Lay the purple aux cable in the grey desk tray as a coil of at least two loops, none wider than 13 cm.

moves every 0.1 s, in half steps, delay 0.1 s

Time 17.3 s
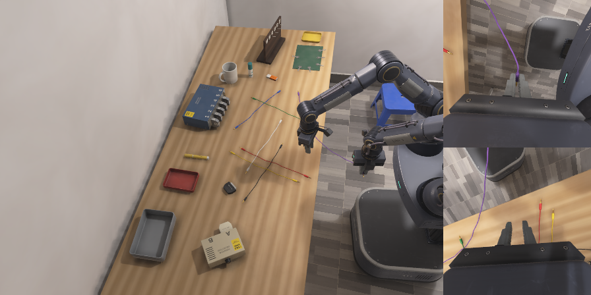C553 R561820478510599493450499414023e624725495 L610822442500600500600500490006e647704406

R525494629505492507500
R523506628505492507503
R522514622505494507500
R522522616505494507500
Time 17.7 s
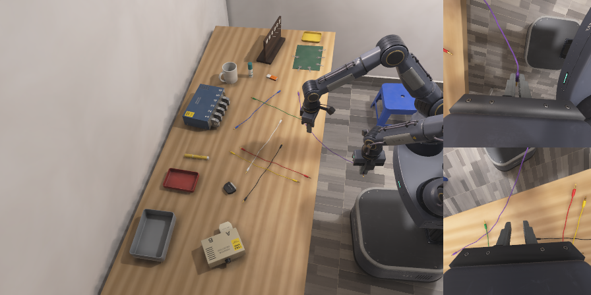C553 R566819505505600496455499411026e631720508 L610822443500600500600500490006e647704406

R522526604505494505500
R518528589503496505500
R514526568503496505500
R509516540
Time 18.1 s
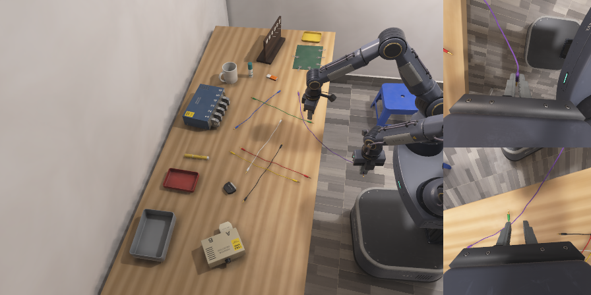C553 R570824527501600499458499409026e634721518 L610822443500600500600500490006e647704406

hold
R502500502
hold
hold
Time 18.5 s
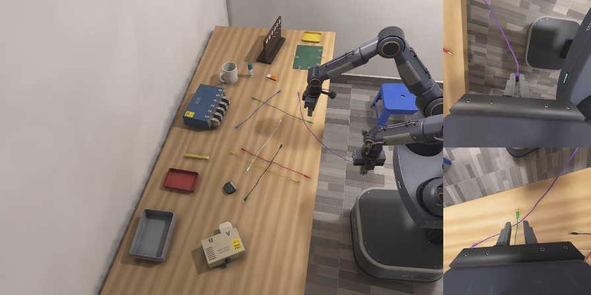C553 R571827533500600500459500409026e634722520 L610822443500600500600500490006e647704406

R505520497500508500496
R505542495500514500494
R505558495500514498500
R503560496500510500500
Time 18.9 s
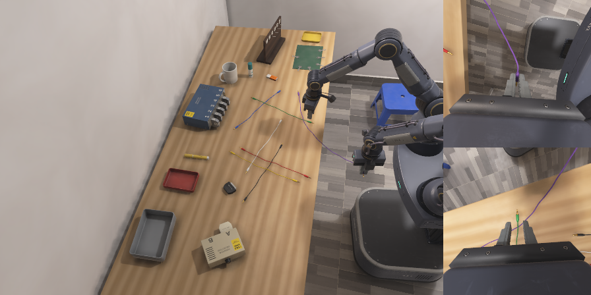C553 R572834532500600500453500412020e630725519 L610822443500600500600500490006e647704406

R502552498
R502534498502500500481
R502518498
R500504498500500500500
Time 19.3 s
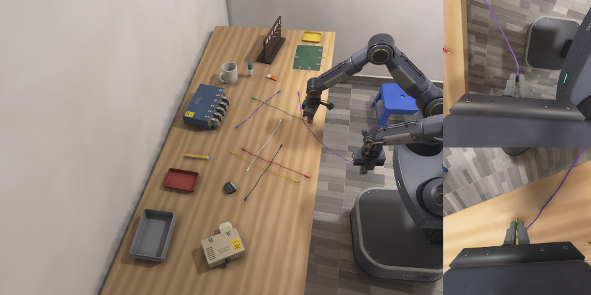C553 R572842532500600501451501413000e626728519 L610822442500600500600500490006e647704406

R502506500
hold
hold
R502502500500500500511
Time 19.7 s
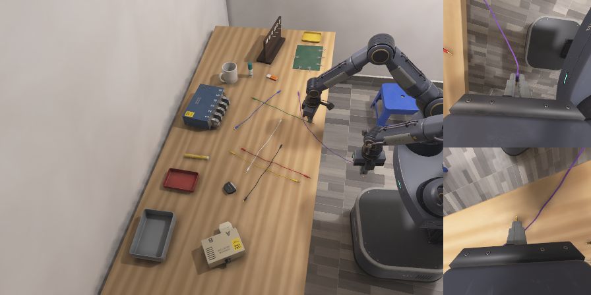C553 R572842532500600500451500413000e626729520 L610822442500600500600500490006e647704406

R502496500500500500522
hold
hold
hold
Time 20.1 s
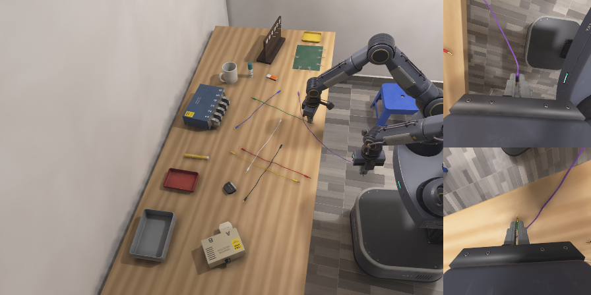C553 R572842532500600500451500413012e627728520 L610822443500600500600500490006e647704406

hold
hold
hold
R502504498
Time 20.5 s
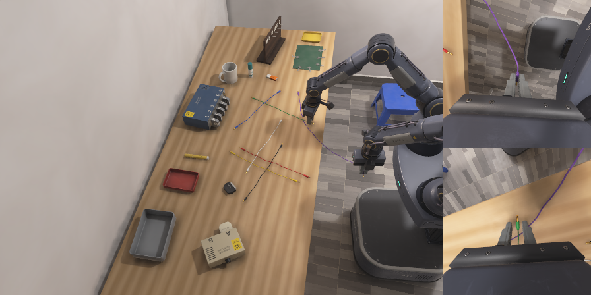C553 R572842532500600500451500413022e627728520 L610822443500600500600500490006e647704406

R502508498
hold
hold
R500498500500500500478
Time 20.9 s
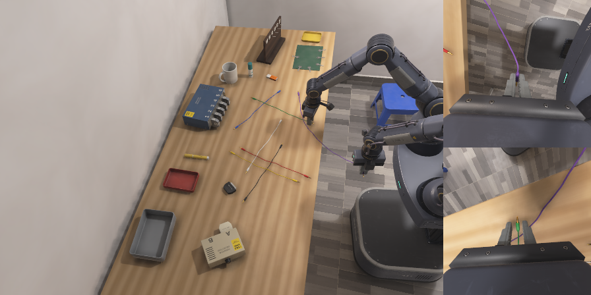C553 R572843532500600500451500413022e626729520 L610822443500600500600500490006e647704406

hold
hold
hold
R502498498
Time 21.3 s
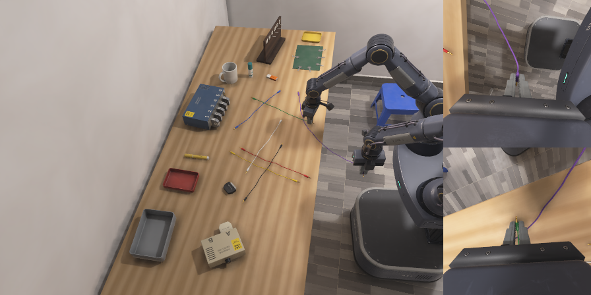C553 R572843532501600500451500413007e626729520 L610822443500600500600500490006e647704406

hold
hold
hold
R500486500
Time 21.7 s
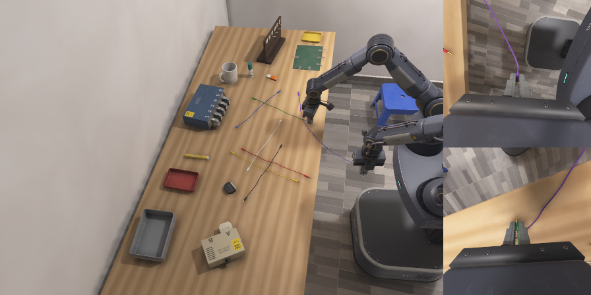C553 R572843532501600500451500413007e626729520 L610822443500600500600500490006e647704406

R498474500502500502500 L500496498
R496464501 L497482495
R496460501 L493464493500502500500
R496462501 L488444490500506502500
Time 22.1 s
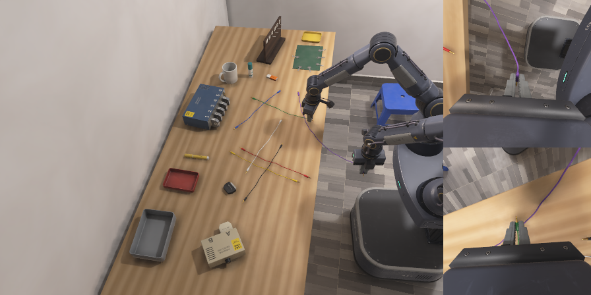C553 R571838532500600501451500413007e628727519 L609819442500600500600500490006e648704405

R498468500 L484430489502508502500
R500482500 L480418488502510502500
L478414488500512502500
L474408487499516504500
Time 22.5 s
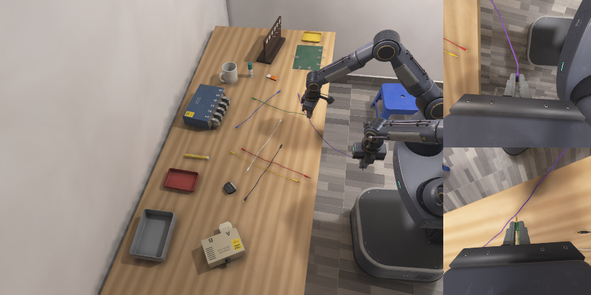C553 R570833533500600501451500413007e630724519 L605804440499600501599501484006e653702396

L474408487501518506500
L472400489503522507500
L469398490501524508500
L465396492501526508500
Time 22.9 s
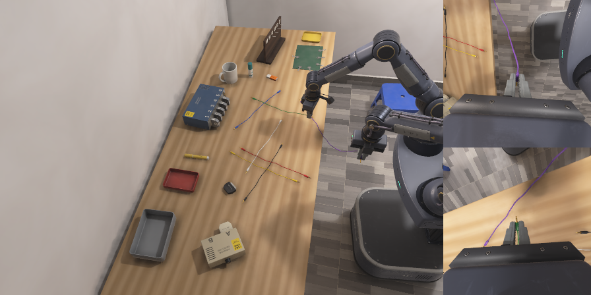C553 R570833533500600501451500413007e630725519 L598781437494600503594507467006e658702385

L463394491500528510500
L461394493502532513500
L458394494501534514500
L456394496501540518500
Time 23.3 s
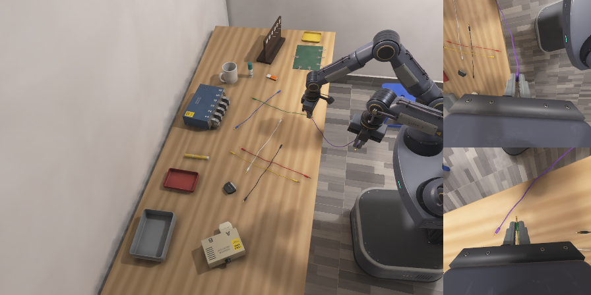C553 R570833533500600501451500413007e630725519 L590759436486599506584515447006e659702383

L454394496498544524500
L454396498497548528500
L453400500495548530500
L449402499492550533500
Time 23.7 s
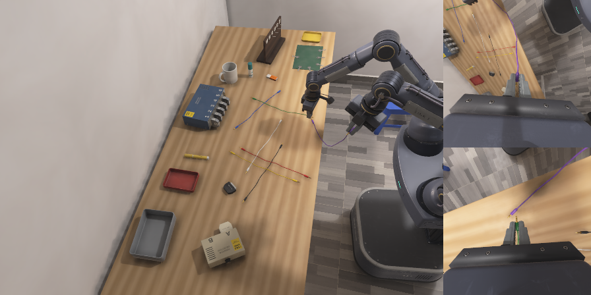C553 R570833533500600501451500413007e630725519 L581739436473596511561526425006e658702383

L449402501491552537500
L451406501489552539500
L451410501485550538500
R504510499 L459428503486542532500
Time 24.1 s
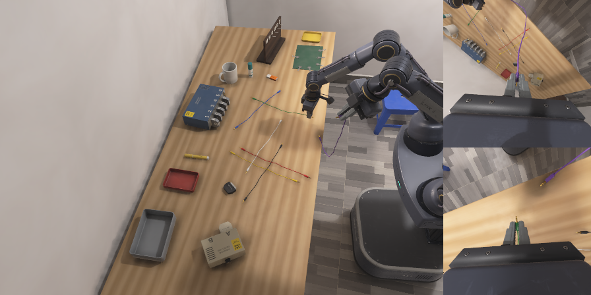C553 R570833533500600501451500413007e630725519 L570719436455587518522530407006e656702385

R505522497 L473452503489528524500
R507532497 L486474501495516515500
R509534498
R509534498 L502498498500500502500
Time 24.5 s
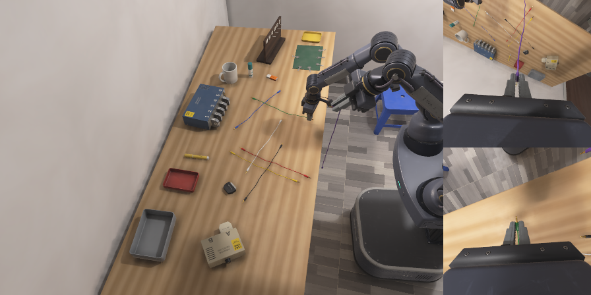C553 R571839532500600501451500413007e628727519 L565710436446581522500526403006e654702387

R505526497500500500515
R504514499
hold
hold
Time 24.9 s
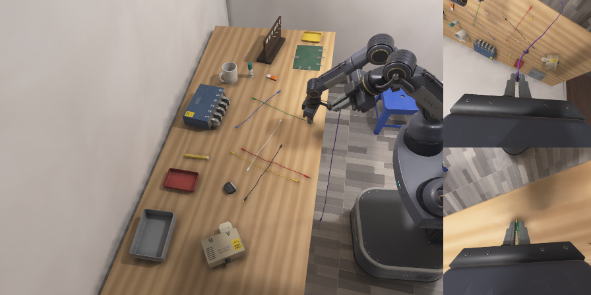C553 R572843532500600501451500413007e626729520 L565710436445581521500525403006e654702387

hold
hold
hold
hold
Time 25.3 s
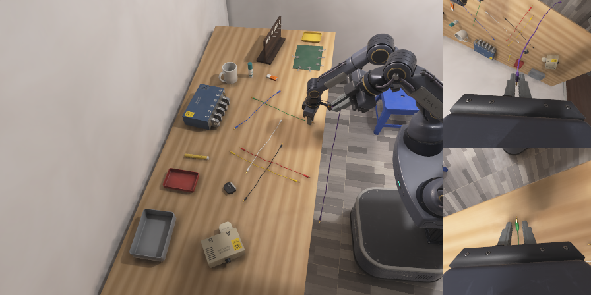C553 R572843532500600501451500413022e626729520 L565710436445581521500525403006e654702387

hold
hold
hold
hold
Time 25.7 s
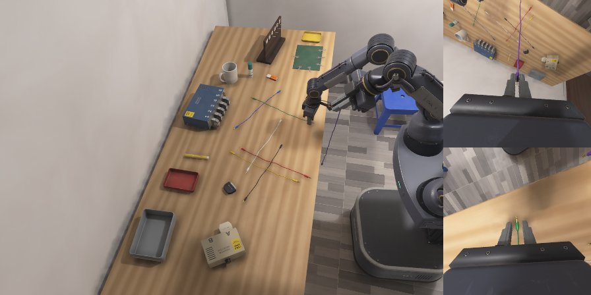C553 R572843532500600501451500413022e626729520 L565710436445581521500525403006e654702387

R502496498 L502494498
R502486498e498488500 L502484498e497488504
R500470498e498472500 L502470498e498470502
R500456500e498460500 L504456499e498458502
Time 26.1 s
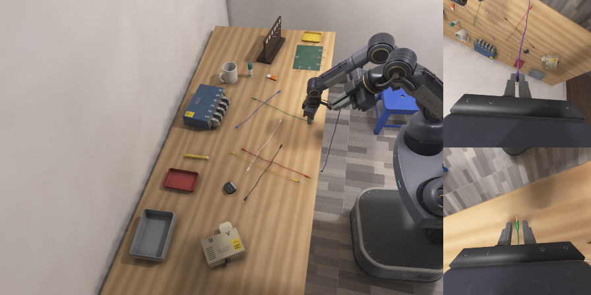C553 R572840532500600501451500413022e627726520 L565707436445581521500525403006e653700387

R502446500e502452498 L502446498e495456507
R502444498e504452499 L502444500e492458509
R502452498e502456500 L502452500e495458505
R500458498e498460500 L502458498e500458502
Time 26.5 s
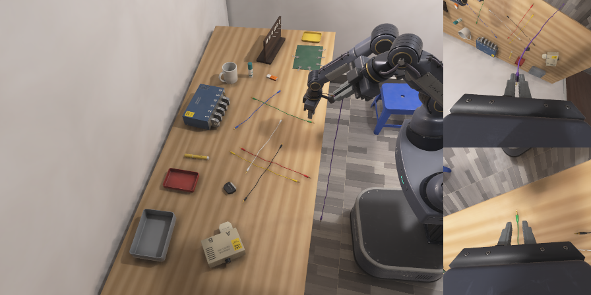C553 R572829532500600501451500413022e627715520 L565696436445581521501525403006e653690388

R500458500e498460500 L502460498e500458500
R502456500e498458500 L504456499e498458500
R502456500e500458500 L502456498e498458502
R502458498e498460500 L502458498e500458502
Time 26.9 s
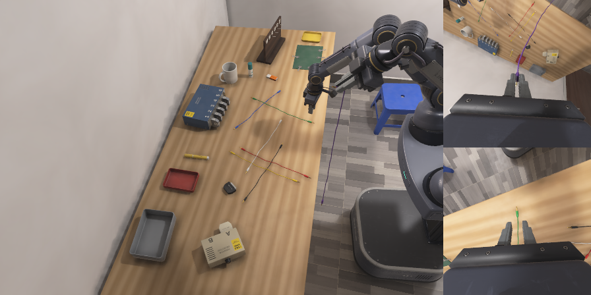C553 R572820532500600501451500413022e627707519 L565687436445581521501525403006e653681388

R500456498e498458500 L502458498e498458502
R502462498e496462499 L504462499e500458498
R502472500e492468501 L502472498e503458494
R502488500 L502488498
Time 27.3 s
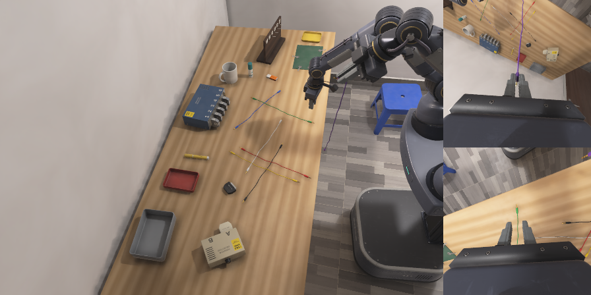C553 R572812532500600501451500413022e627698519 L565680436445581521500525403006e653673387

L502496498
R502498498
hold
hold
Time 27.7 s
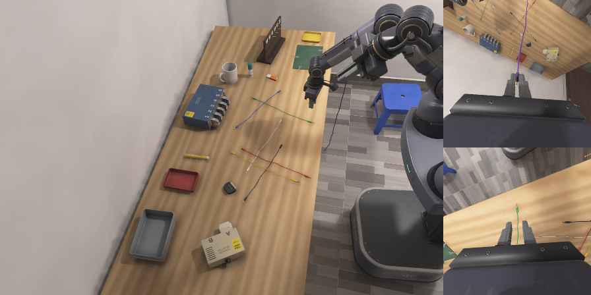C553 R572812532500600501451500413022e626698519 L565680436445581521500525403006e654672387

hold
hold
hold
hold
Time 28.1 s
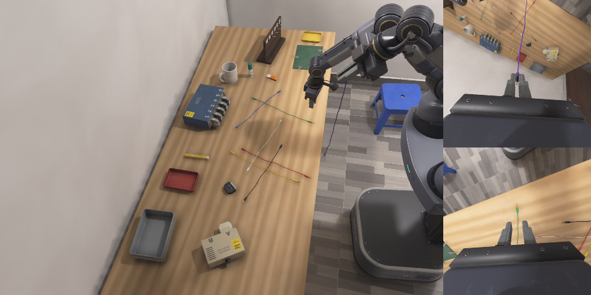C553 R572812532500600501451500413022e626698519 L565679436445581521500525403006e654672387

hold
hold
hold
hold
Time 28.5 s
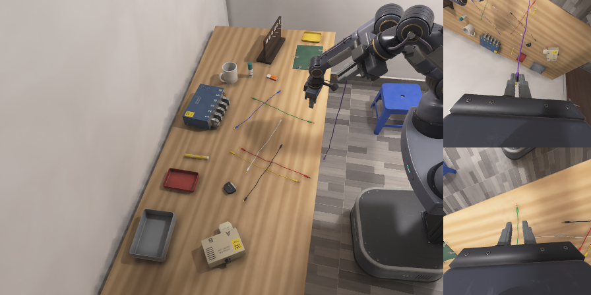C553 R572812532500600501451500413022e626698519 L565679436445581521500525403006e654672387

hold
hold
hold
hold
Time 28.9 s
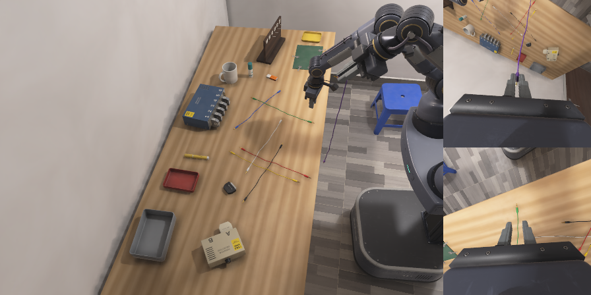C553 R572812532500600501451500413022e626698519 L565679436445581521500525403006e654672387

hold
hold
hold
hold
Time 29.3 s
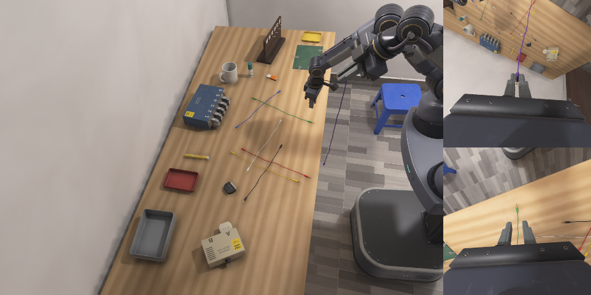C553 R572812532500600501451500413022e626698519 L565679436445581521500525403006e654672387

hold
hold
hold
hold
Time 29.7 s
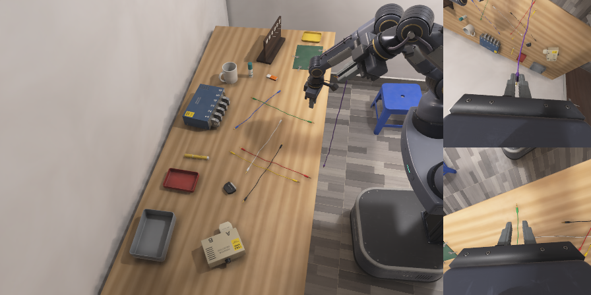C553 R572812532500600501451500413022e626698519 L565679436445581521500525403006e654672387

hold
hold
hold
hold
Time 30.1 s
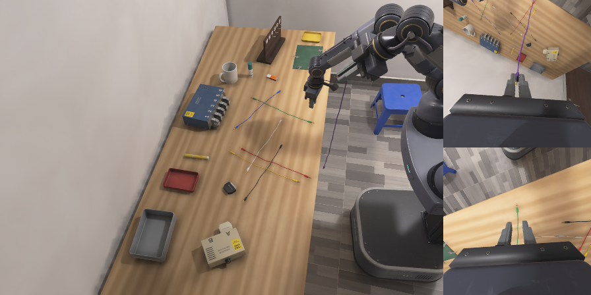C553 R572812532500600501451500413022e626698519 L565679436445581521500525403006e654672387

hold
hold
hold
hold
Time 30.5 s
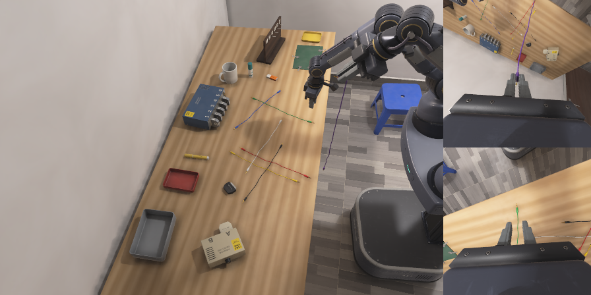C553 R572812532500600501451500413022e626698519 L565679436445581521500525403006e654672387

hold
hold
hold
hold
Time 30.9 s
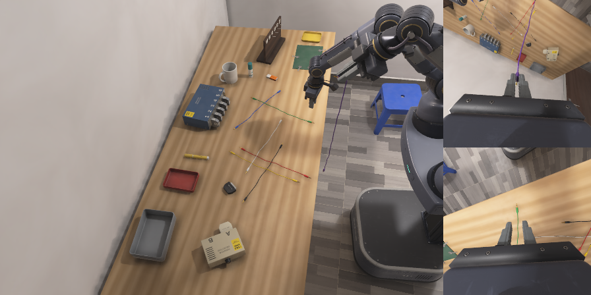C553 R572812532500600501451500413022e626698519 L565679436445581521500525403006e654672387

hold
hold
hold
hold
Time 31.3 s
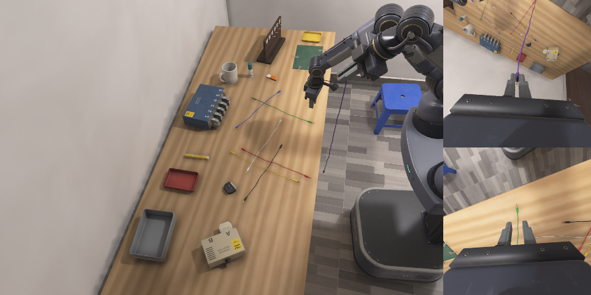C553 R572812532500600501451500413022e626698519 L565679436445581521500525403006e654672387

hold
hold
hold
hold
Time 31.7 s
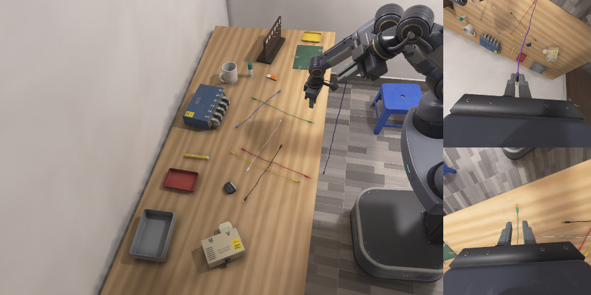C553 R572812532500600501451500413022e626698519 L565679436445581521500525403006e654672387

hold
hold
hold
hold
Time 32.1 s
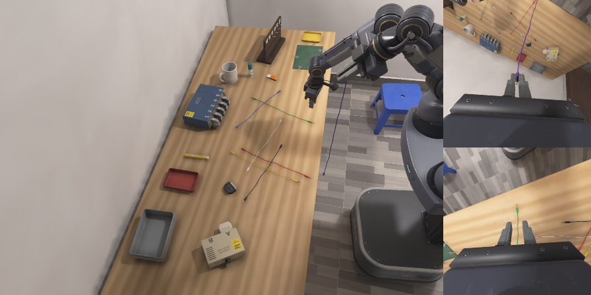C553 R572812532500600501451500413022e626698519 L565679436445581521500525403006e654672387

hold
hold
hold
hold
